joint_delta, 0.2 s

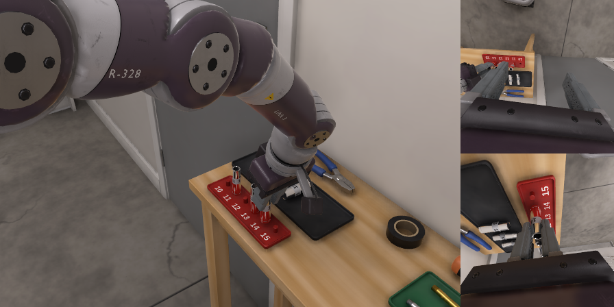R joints -21 73 25 38 33 43 -101, 532 81 65, -5 37 -93, -99 -14 -1, 18. L joints 13 18 13 114 0 35 -13, 398 268 304, 0 0 -100, 0 100 0, 94. Torso joints 895. Camera 232 -436 607, 33 73 -60, 90 -43 -3

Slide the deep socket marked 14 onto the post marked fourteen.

R500509496494500500501482
